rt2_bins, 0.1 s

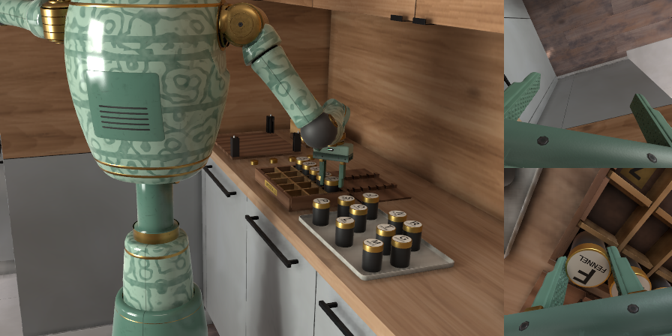R 306 -451 68, 0 -1 -100, 25 97 -1, 47. L 426 369 364, 0 0 -100, 0 100 0, 110. Base. Camera -1504 -577 674, 93 19 -30, 21 -98 1

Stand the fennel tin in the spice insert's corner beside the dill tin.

0 128 128 128 128 128 128 161 128 128 128 128 128 128 0 128 128 128
